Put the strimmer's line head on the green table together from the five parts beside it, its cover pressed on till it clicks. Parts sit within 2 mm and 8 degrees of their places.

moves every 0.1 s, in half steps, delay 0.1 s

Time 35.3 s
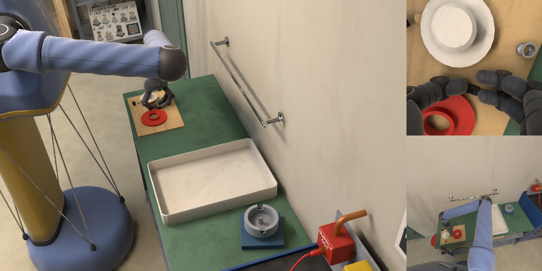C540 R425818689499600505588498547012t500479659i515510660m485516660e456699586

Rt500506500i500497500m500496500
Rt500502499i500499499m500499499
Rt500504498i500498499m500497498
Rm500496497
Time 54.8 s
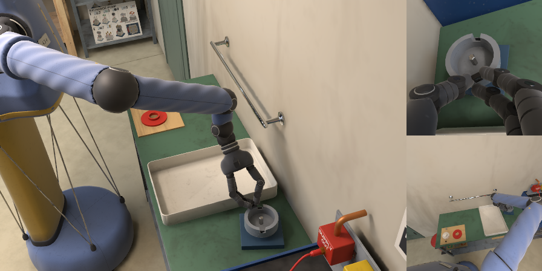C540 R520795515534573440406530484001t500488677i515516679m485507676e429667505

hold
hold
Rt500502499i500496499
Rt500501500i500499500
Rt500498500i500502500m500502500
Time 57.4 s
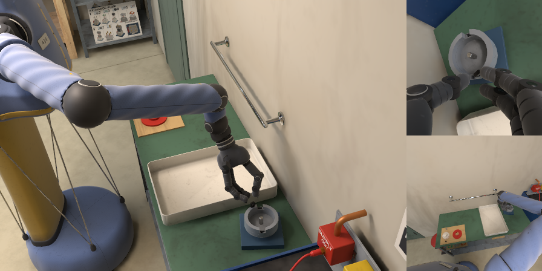C540 R519787516538584461416549523012t500483675i515517677m485518677e411666486

R497494492536524486500t500501500i500499500m500498500e446514454
R497494492536524486500t500501500i500498500m500498500
R497494492537524488500t500499501i500499500m500501500
R497496492537524488500t500501500i500497500m500499500
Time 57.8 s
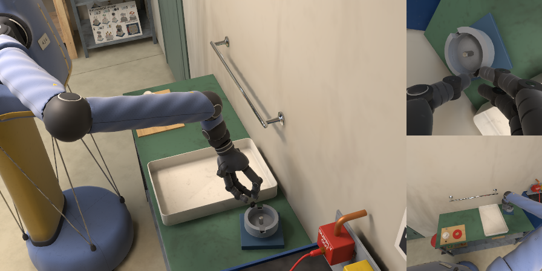C540 R518787515540588476427547550011t500483675i515516678m485516677e401669477

R497496492537524490500t500499500i500501500m500500501
R497496492535524492500t500499501m500500501
R497494492536524494500
R497496492538526494500
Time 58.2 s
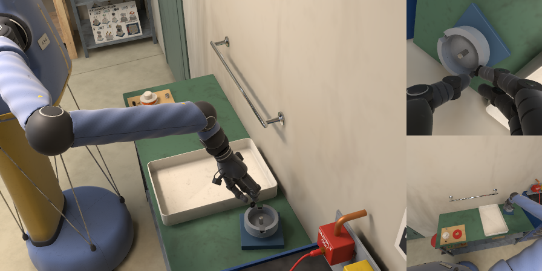C540 R518787513542590489439537570012t500482676i515516678m485517678e393672472

R497496492538526494500
R497496492536524496500
R497496492536524498500e469516481
R497496492536524498500e469516483
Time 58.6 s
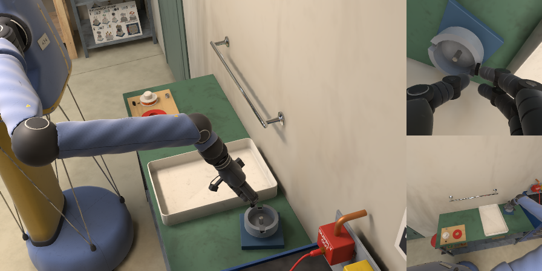C540 R518787512544590507456515589013t500482677i515517678m485517678e383676466

R497496492536524500500e473516484
R496496490537524502500e476518488
R498494490539524502500
R497496492539524502500
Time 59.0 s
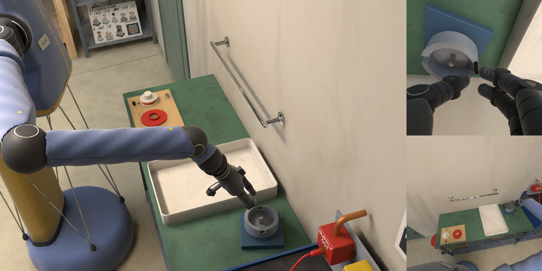C540 R518787510545587520471494596013t500482677i515517678m485517678e379678463

R496498490537524506500
R497496492535522507500
R499496494533520505500
R495498495529516506500
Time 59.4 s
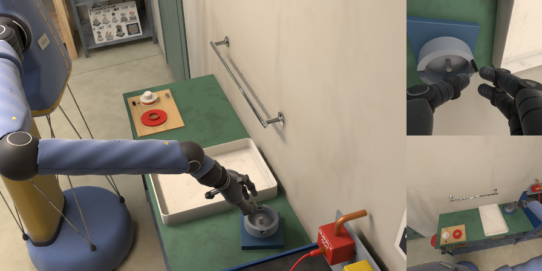C540 R518787509547581535490465593013t500482677i515517678m485517678e373682461

R497496496517510503500
R498496500
hold
hold
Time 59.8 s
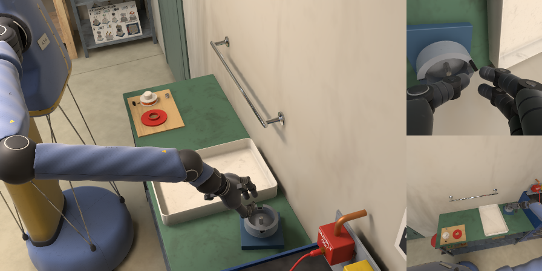C540 R518787508547579539495458591013t500482677i515517678m485517678e372683460

R501508508500502500500
R504520512500504500500
R506522513
R506518511
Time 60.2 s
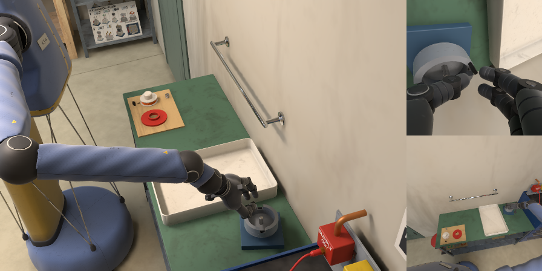C540 R519790509548579539497458591013t500482677i515517678m485517678e373684461

R508514511
R508512511
R505506507
hold
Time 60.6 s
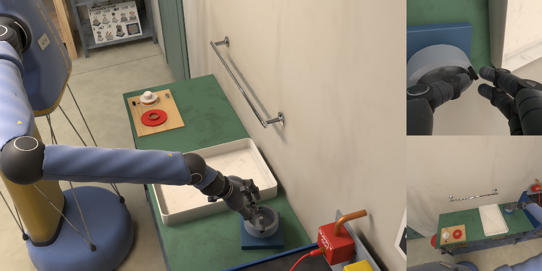C540 R521794511548579538497458591013t500482677i515517678m485517678e376686462

hold
Rt500504500i500497501m500495500
Rt500505500i500496501
Rt500505500i500496500m500494500
R498498502t500505500i500494500m500494500
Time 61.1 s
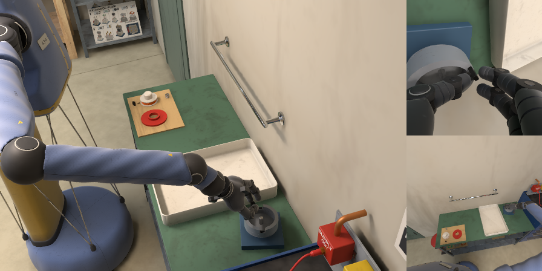C540 R521794511548579538497458591006t500485677i515514679m485513678e376686462

Rt500505500i500494500m500494500
Rt500505500i500495500
Rt500502499i500498499m500499499
Rt500504497i500496497m500498498
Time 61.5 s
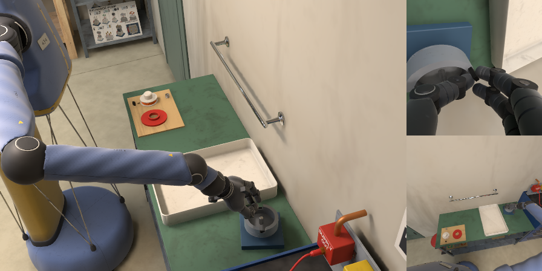C540 R521794511548579538497458591000t500489677i515511679m485507678e376686462

hold
Rt500505498i500494498m500497499
hold
hold
